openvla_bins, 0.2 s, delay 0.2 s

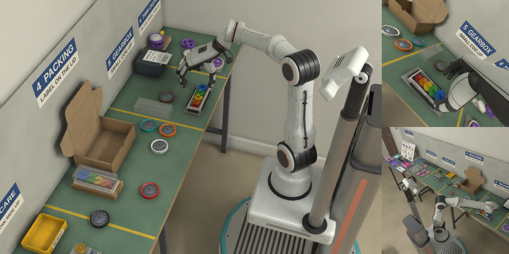R 26 -187 2002, -3 69 73, -100 -7 2, 88, tips 22 11 177, 34 122 178, 9 118 178, -14 57 94, -30 55 85. Base. Camera 1380, -1 -69 -72

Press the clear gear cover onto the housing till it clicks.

108 134 120 128 109 107 137 128 131 128 128 125 128 128 125 128 128 128 128 128 128 128 128 128 128
